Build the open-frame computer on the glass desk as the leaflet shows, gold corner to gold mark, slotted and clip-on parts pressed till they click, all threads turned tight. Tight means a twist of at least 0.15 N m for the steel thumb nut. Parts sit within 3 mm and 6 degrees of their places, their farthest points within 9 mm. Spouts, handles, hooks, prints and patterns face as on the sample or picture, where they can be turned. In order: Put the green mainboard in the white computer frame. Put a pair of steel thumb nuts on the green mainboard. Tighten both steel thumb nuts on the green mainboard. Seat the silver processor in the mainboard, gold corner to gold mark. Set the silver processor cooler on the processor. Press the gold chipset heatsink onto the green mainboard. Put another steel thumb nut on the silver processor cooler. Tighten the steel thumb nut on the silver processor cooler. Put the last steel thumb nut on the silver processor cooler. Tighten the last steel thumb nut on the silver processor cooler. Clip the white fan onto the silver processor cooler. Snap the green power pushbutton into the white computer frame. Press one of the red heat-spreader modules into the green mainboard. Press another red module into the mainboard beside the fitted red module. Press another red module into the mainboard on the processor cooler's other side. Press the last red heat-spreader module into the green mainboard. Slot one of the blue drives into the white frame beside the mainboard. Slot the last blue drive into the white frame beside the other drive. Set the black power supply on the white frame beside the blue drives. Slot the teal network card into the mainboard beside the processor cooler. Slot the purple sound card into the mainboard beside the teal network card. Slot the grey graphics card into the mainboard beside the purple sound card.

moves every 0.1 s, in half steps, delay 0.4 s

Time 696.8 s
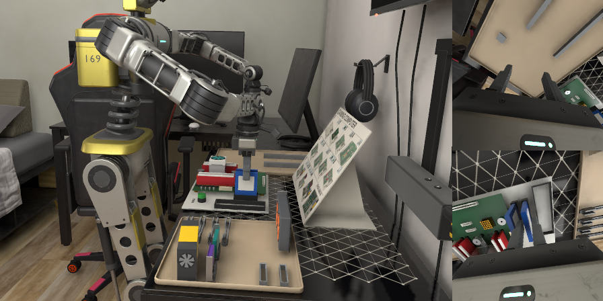C515 R520596542500600500491500400017e491531476 L530583663500600500541500409062e471502695

R473476430500532500500
R464502407500544502500
R459516393500550502500e417482422
R458518389500550500500e407474425
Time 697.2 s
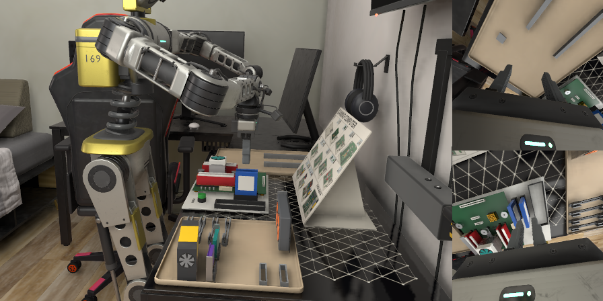C515 R519582539501600500487500401017e492526473 L530583663500600500541500409062e471502695

R458518389500550500500e399470431
R458518391500550500500e400464443
R458516389498550500500
R458516389498550502500
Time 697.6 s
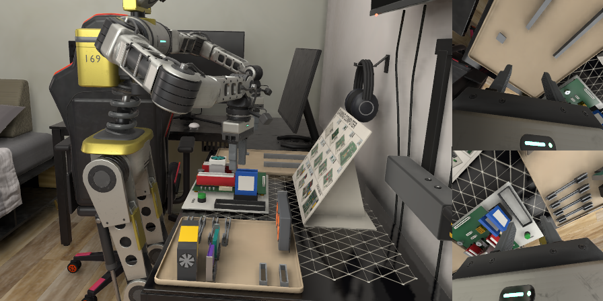C515 R511582519500600500456500410051e478523458 L530583662500600500541500409062e471502695

R458518389500550502500
R458518389500550500500
R458516389500550500500
R458516391500550500500
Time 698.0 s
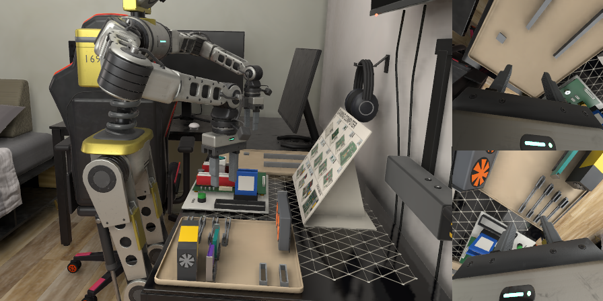C515 R502586495500600500426500433051e456515445 L530583663500600500541500409062e471502695

R459516393500550500500
R463516401500546500500
R471512426498534500500
R481508453498522500500
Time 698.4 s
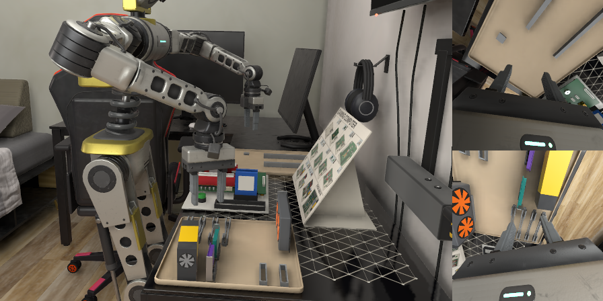C515 R493590471500600500406500465051e437504441 L530583663500600500541500409062e471502695

R492504477
hold
hold
hold
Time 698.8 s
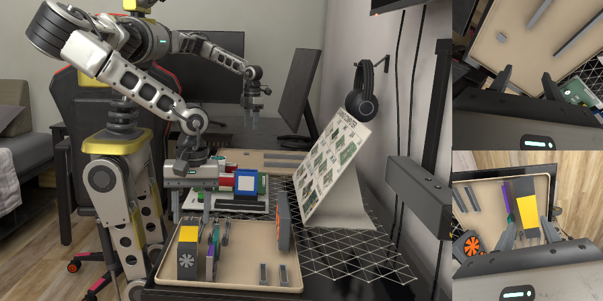C515 R486592452500600500400500494051e428497441 L530583662500600500541500409062e471502695

R500506502
R500516502
R500530502
R500542502
R500542500
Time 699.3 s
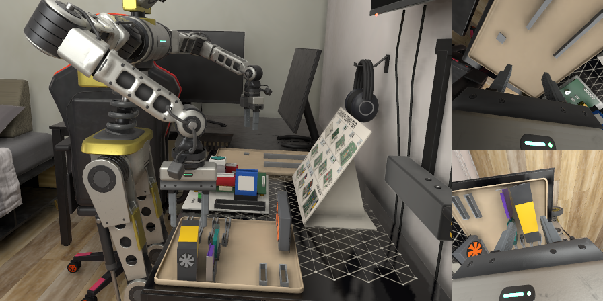C515 R485593450500600500400500497051e427496441 L530583663500600500541500409062e471502695

R500536500
R500524500500502500500
R500512500
R500504500
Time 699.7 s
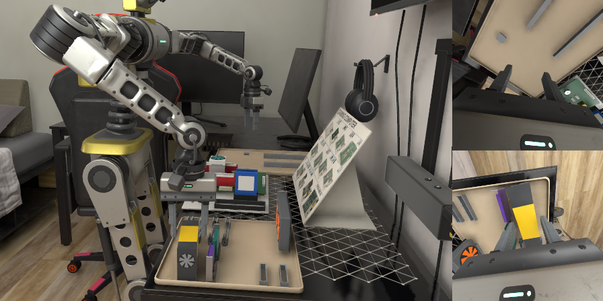C515 R485600451500600500400500497051e430499441 L530583663500600500541500409062e471502695

R500502500
hold
R500500500500500500460
R500500500500500500460
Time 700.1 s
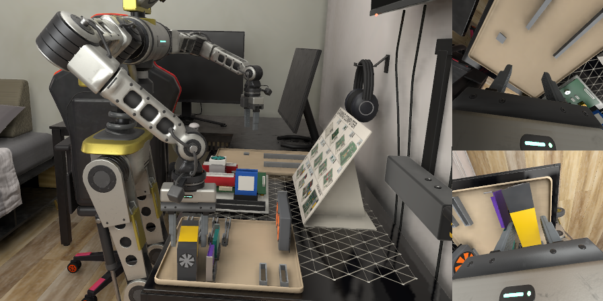C515 R485604451500600500400500497051e432501441 L530583662500600500541500409062e471502695

R500500500500500500460
R500500500500500500490
R500500500500500500490
R500500500500500500490
hold
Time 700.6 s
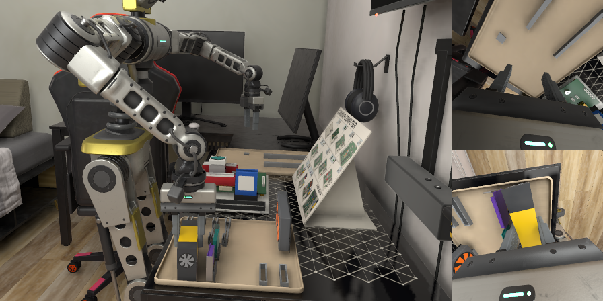C515 R485605451500600500400500497037e433501441 L530583663500600500541500409062e471502695

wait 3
R500490500
R500476500
R502446500
R502422502500498500500
R505408508500496500500
R513416519500490500500
R531444544500476500500
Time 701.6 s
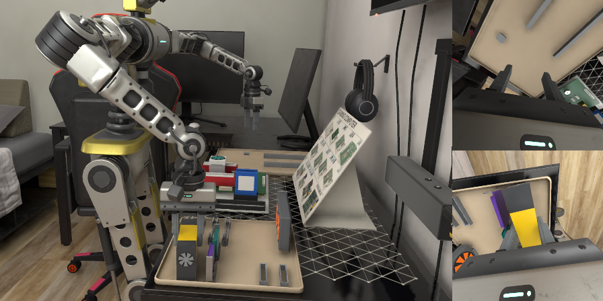C515 R485603451500600500400500497037e432501441 L530583662500600500541500409062e471502695

R547474571500464500500
R560494590500452498500
R565504601502446498500
R567508605502446500500e592564506
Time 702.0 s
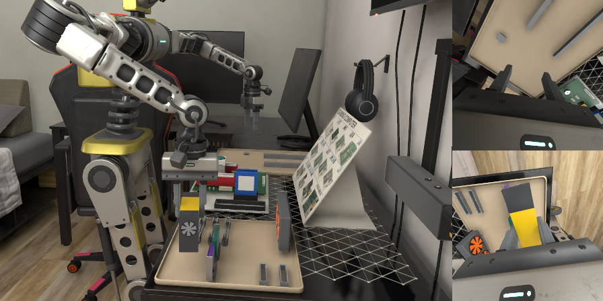C515 R486586453499600500400499494037e426494441 L530583662500600500541500409062e471502695

R565510605500446500500e599562517
R557508608500444498500e598556527
R544508613502442500500e594552535
R532508617502440498500e589548542
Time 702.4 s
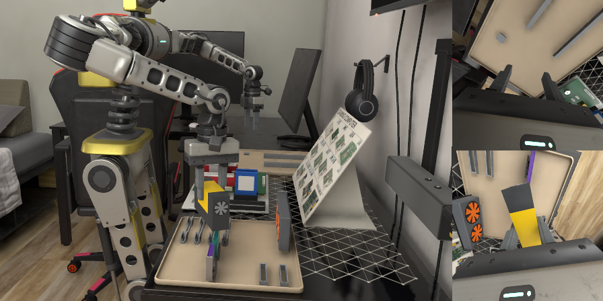C515 R498584470500600500408500461037e437504441 L530583662500600500541500409062e471502695

R522510620500440498500e587544550
R516508621500440500500e588538558
R516508619502440500500
R513516601502448500500
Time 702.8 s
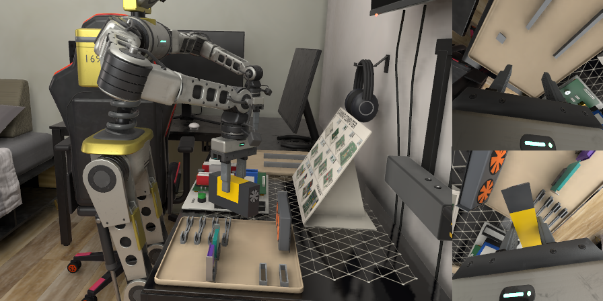C515 R510587494500600500432500427037e459517446 L530583662500600500541500409062e471502695

R508524579500460500500
R503524546500476500500
R501518520
R500508504
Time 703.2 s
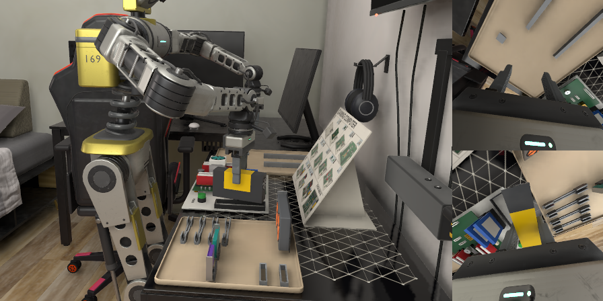C515 R514590520500600500471500404037e477526458 L530583662500600500541500409062e471502695

R500500500500500500500
hold
R500494500
hold
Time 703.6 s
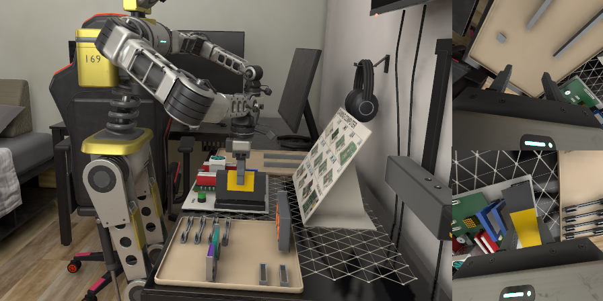C515 R515596531500600500491500400037e484531467 L530583663500600500541500409062e471502695

hold
R500500500
R500506500
R500510500
R500510500
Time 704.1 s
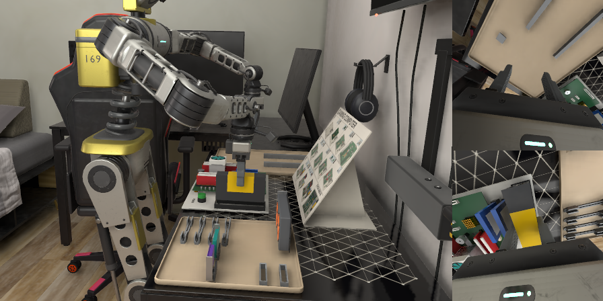C515 R515597531500600500491500400037e484531467 L530583662500600500541500409062e471502695

R500512500
R498514500
R500512500
R500508500
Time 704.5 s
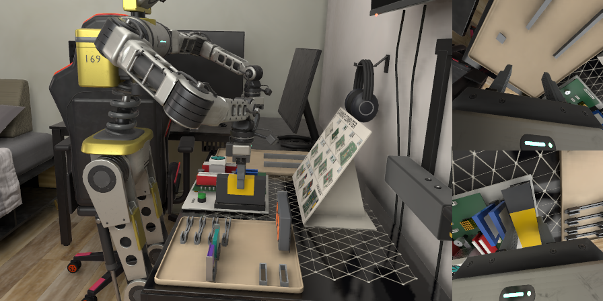C515 R516599531500600500491500400037e484532467 L530583662500600500541500409062e471502695

hold
hold
hold
R500502500500500500510
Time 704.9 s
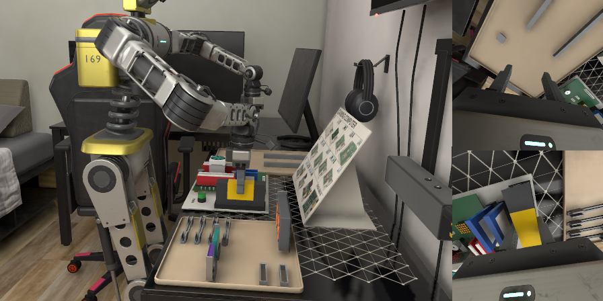C515 R516603531500600500491500400037e483533468 L530583662500600500541500409062e471502695

R500502500500500500508
hold
hold
R498494500
R498482500
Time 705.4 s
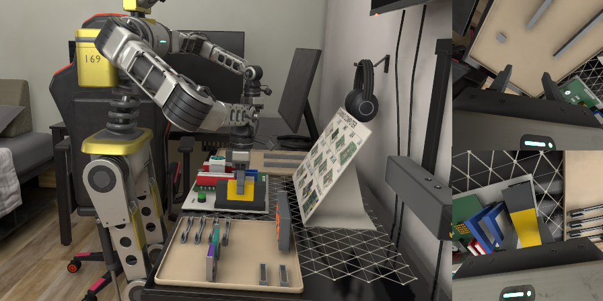C515 R516603531500600500491500400039e483533468 L530583663500600500541500409062e471502695

R500458500
R500434500e509468489
R499426490500494500500
R494434474500482500500
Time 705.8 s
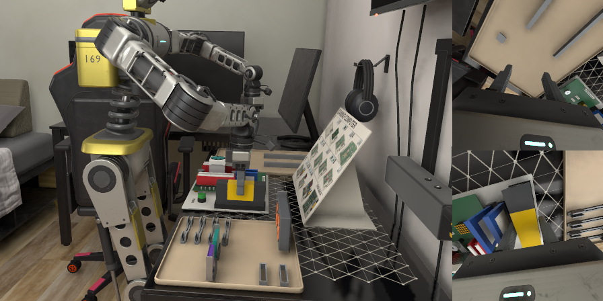C515 R515602531500600500491500400045e483533468 L530583663500600500541500409062e471502695

R488458449500466500478
R482488419500446500500
R477510398500432500500
R474520388500426500500
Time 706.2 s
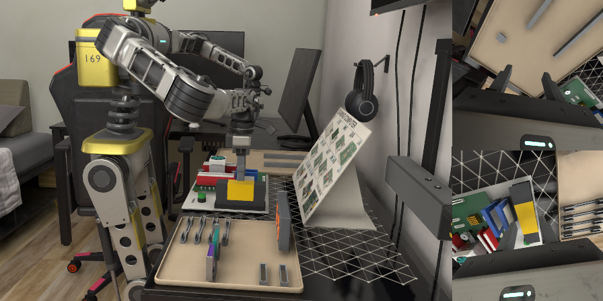C515 R515590530501600500493500400045e484528466 L530583663500600500541500409062e471502695

R472524386500424502500
R472524386500422502500
R474522386500422500500
R474522384498422500500
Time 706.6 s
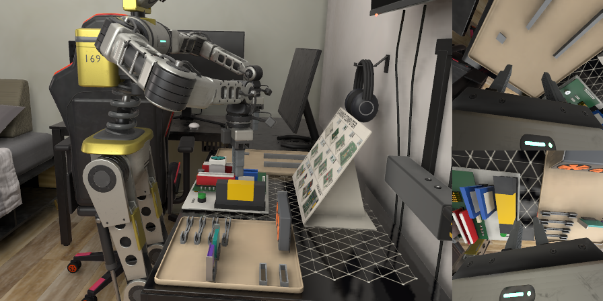C515 R512586514501600500529500404023e473520454 L530583662500600500541500409062e471502695

R474522386498422500500
R474522392500426500500
R478518408500438500500
R484512437500456500500
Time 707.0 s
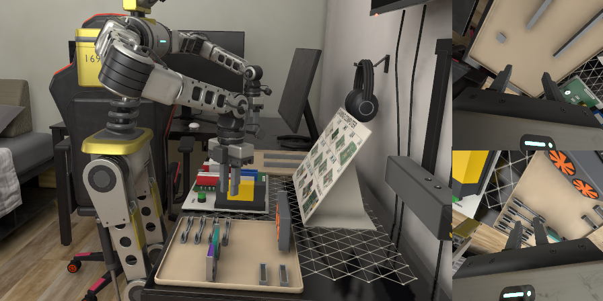C515 R506591490500600501576500435023e455513444 L530583663500600500541500409062e471502695

R492506465500474500500
R497502486498488500500
hold
hold
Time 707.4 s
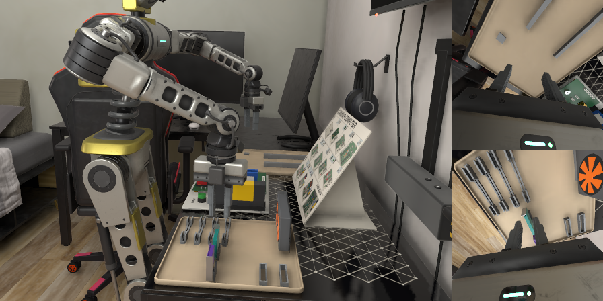C515 R501595467500600501598500481023e442507441 L530583662500600500541500409062e471502695

hold
hold
R500506500
R500516500
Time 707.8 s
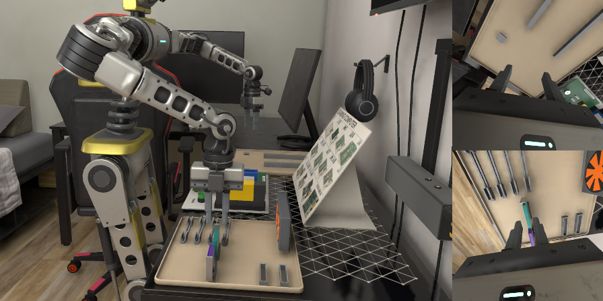C515 R500596462500600500600500493023e441506441 L530583663500600500541500409062e471502695

R500530502500502500500
R500540502
R500540500
R500534500
R498522500
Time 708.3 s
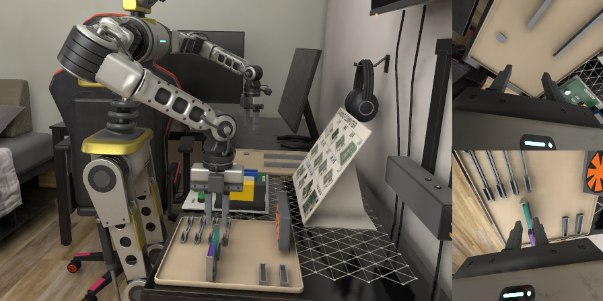C515 R500598462500600500600500493023e441507441 L530583663500600500541500409062e471502695

R500512500
hold
R500502500
R500500498500500500477
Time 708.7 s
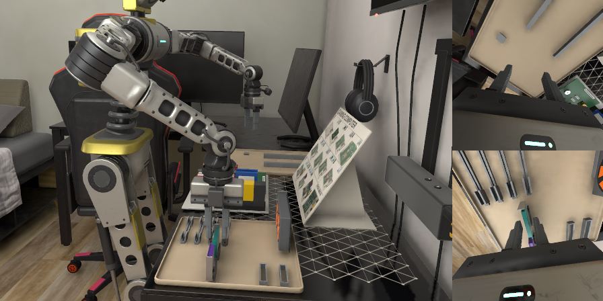C515 R500606463500600500600500492023e444510442 L530583662500600500541500409062e471502695

hold
R500500500
hold
hold
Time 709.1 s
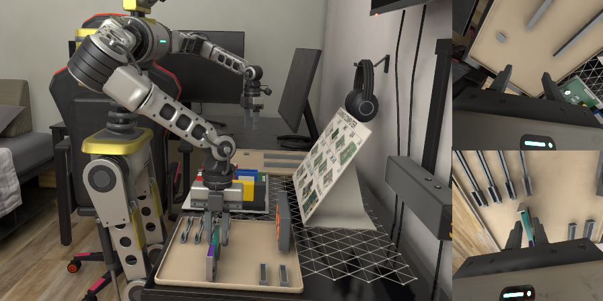C515 R500607463500600500600500492023e445511442 L530583663500600500541500409062e471502695

hold
R500492500
R500484500
R500464500
R500444504
R503430516
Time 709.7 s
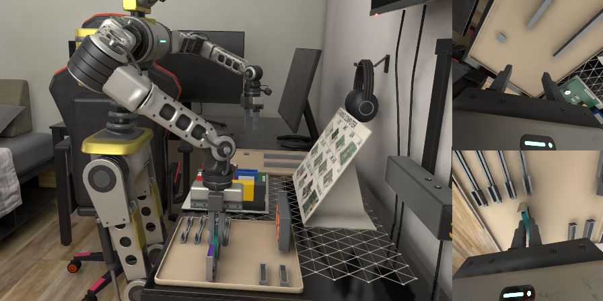C515 R500608463500600500600500492008e445511442 L530583662500600500541500409062e471502695

R506430534
R511446567
R515464597e540510503
R520476616
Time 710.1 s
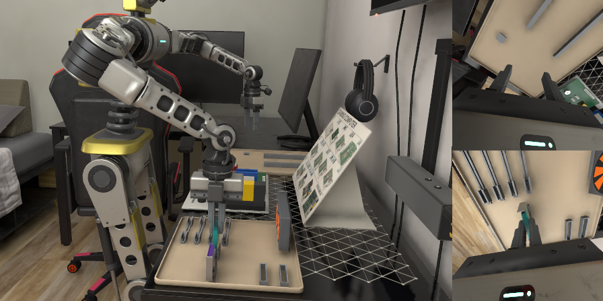C515 R500600463500600500600500492008e442508441 L530583662500600500541500409062e471502695

R522478622
R519482626502502500500
R521482626
R521482624
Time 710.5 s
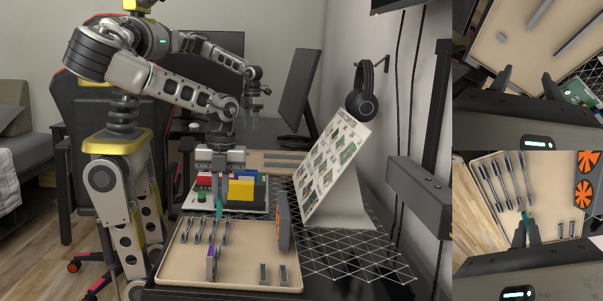C515 R502588476500600500600500492008e444507441 L529583662500600500541500409062e471502695

R519480624
R519480624e601524571
R519482626e600520585
R519482626e593518597
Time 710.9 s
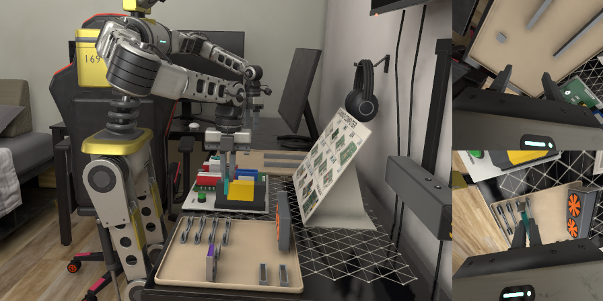C515 R506584503500600500600500491008e463514447 L530583662500600500541500409062e471502695

R519482626
R521480624
R521480624
R519480626
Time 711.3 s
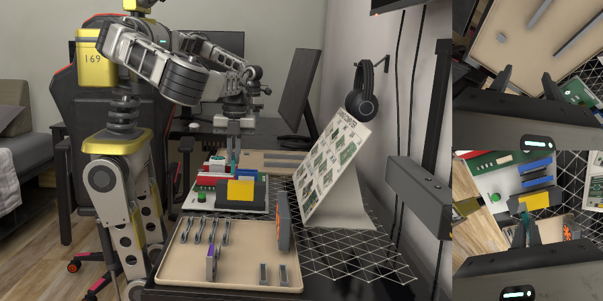C515 R510580530500600500600500491008e485520462 L530583662500600500541500409062e471502695

R519482626
R518486618
R517494605
R513518577
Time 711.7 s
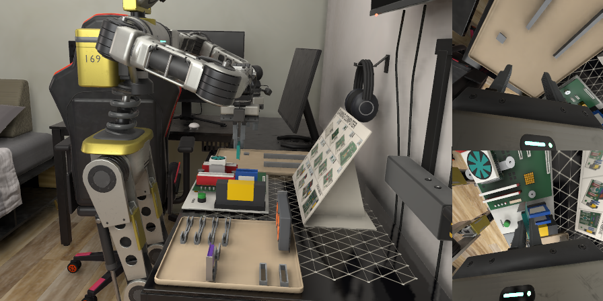C515 R514576557500600500600500491008e501523486 L530583662500600500541500409062e471502695

R509544547
R505568520e492522522
R502578504
R500578500
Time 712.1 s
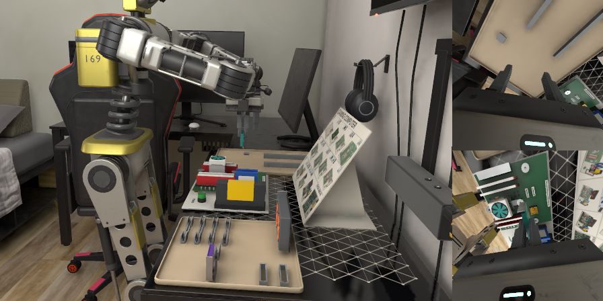C515 R518573582500600500600500491008e507522511 L530583663500600500541500409062e471502695

R500572500
R500554500
R498536498
R500516498
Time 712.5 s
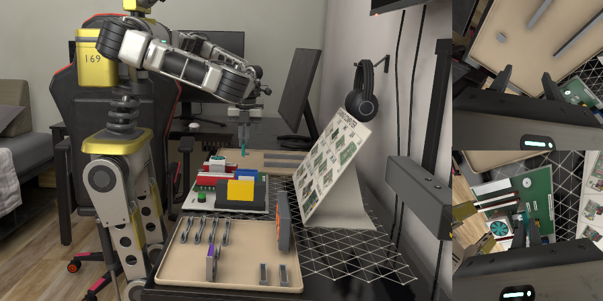C515 R519586588500600500600500491008e505527517 L530583662500600500541500409062e471502695

hold
hold
hold
R500504500
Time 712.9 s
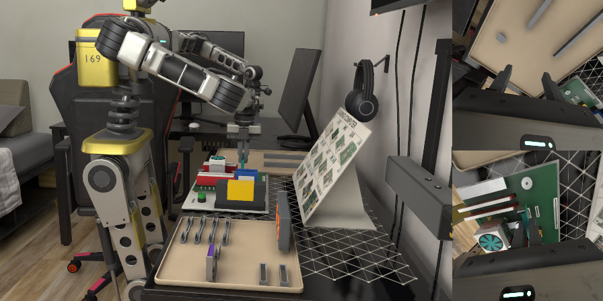C515 R519598588500600500600500491008e503532518 L530583663500600500541500409062e471502695

R500510500
R498514500498500500500
R500514500
R500514500
R500512500
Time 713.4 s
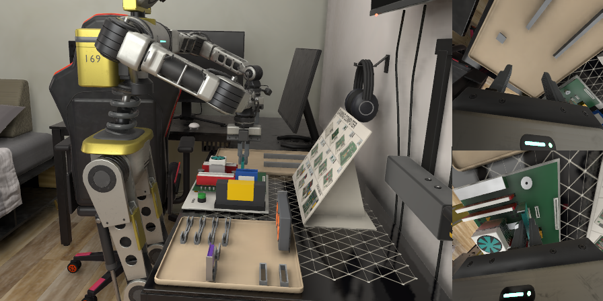C515 R519599588500600501600500491008e503533518 L530583663500600500541500409062e471502695

R500508500
R500504500
R500502500
R500502500
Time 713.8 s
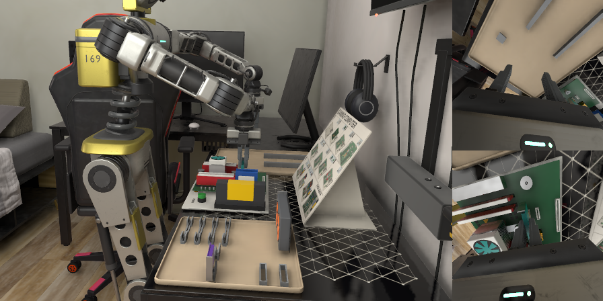C515 R519602588500600499600500491008e502534519 L530583663500600500541500409062e471502695

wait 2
R500508500
R500512500
R500522500
R500530500
R500536500
R500540500
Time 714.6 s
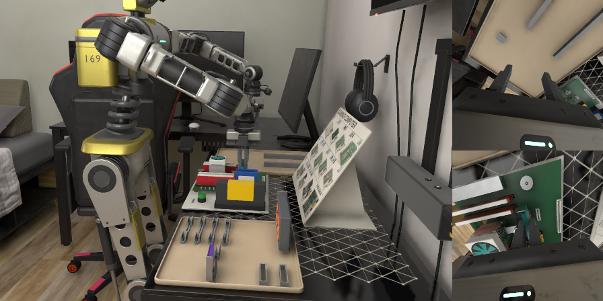C515 R519603588500600500600500491008e502535519 L529583662500600500541500409062e471502695

R500540500500502500500
hold
hold
hold
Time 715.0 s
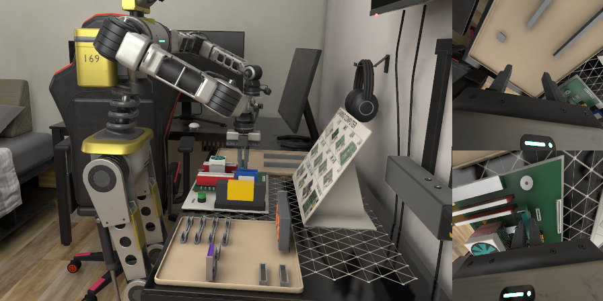C515 R519603588500600500600500491008e501535520 L529582662500600500541500409062e471501695

R500530500
R500520500
R500508500
R500500500
R500498500
hold
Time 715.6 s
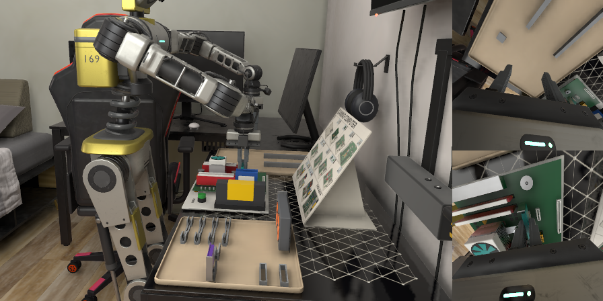C515 R519603588500600500600500491008e501535520 L529583662500600500541500409062e471502695

hold
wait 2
R500500500500500500510
R500500500500500500506
hold
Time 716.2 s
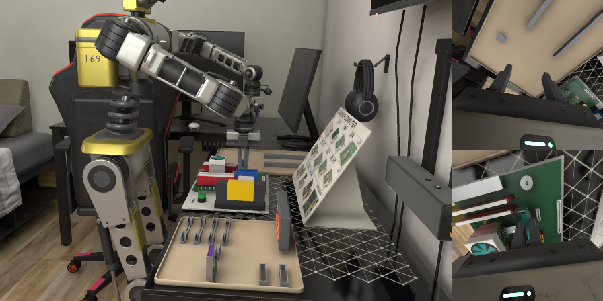C515 R519603588500600500600500491008e502535519 L530583663500600500541500409062e471502695

hold
R500500500
R500486500
R500468500
R500442500e517468493
R500422498500502500500
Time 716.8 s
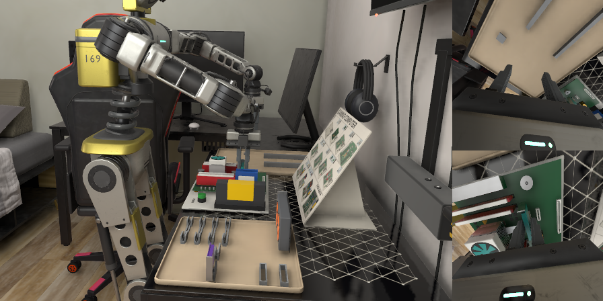C515 R519603588500600500600500491014e501535519 L530583663500600500541500409062e471502695

R499418484500510500500
R495430464500522500509
R489460429500544500500
R483490401500562502500
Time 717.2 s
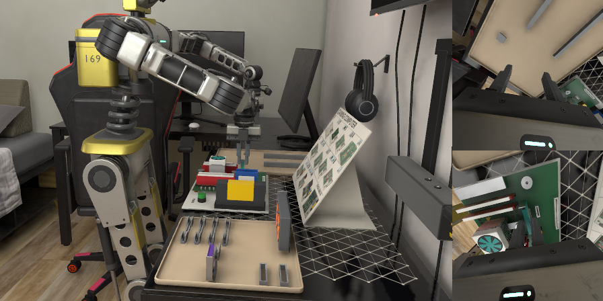C515 R519596588500600500600500491014e503532518 L530583663500600500541500409062e471502695

R482508380500574502500
R481514372500578500500
R479516370498580500500
R479516372500580502500e436502387
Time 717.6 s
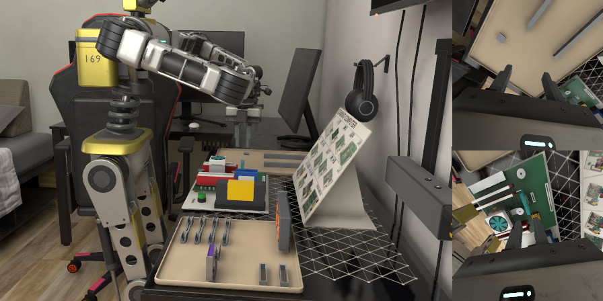C515 R518582580501600500596499474023e505527509 L530583663500600500541500409062e471502695

R479516372500580502500
R479514370500580500500
R479516370498580500500
R481516370500580502500
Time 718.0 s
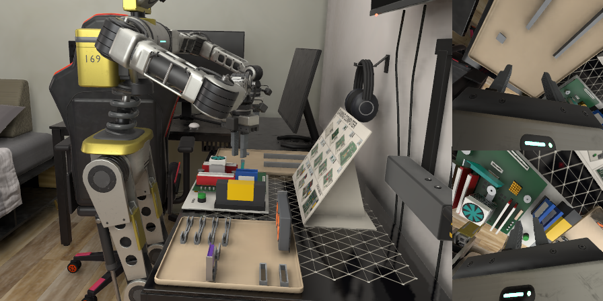C515 R514584553501600500567499426023e496530483 L530583662500600500541500409062e471502695

R481516370500580502500
R479514370500580500500
R479514372498580500500
R479514372498578500500
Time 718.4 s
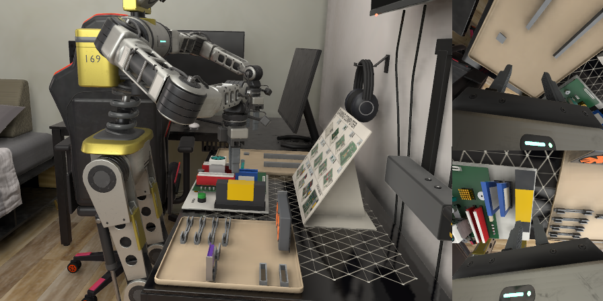C515 R510587525501600500513500401023e478528460 L530583662500600500541500409062e471502695

R481514370500578500500
R481514370500580500500
R481514370500580500500
R481514372500578500500
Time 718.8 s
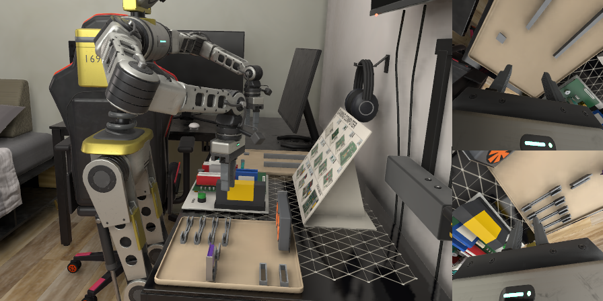C515 R505590498500600500455500411023e457520446 L530583662500600500541500409062e471502695

R481514376500576500500
R482514384500570500500
R486510413500554500500
R490506445498534502500
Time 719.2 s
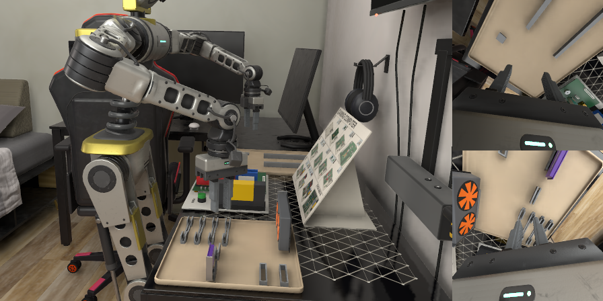C515 R501593470500600500412500452023e442509441 L530583663500600500541500409062e471502695

R496502476498516500500
R499500492
hold
hold
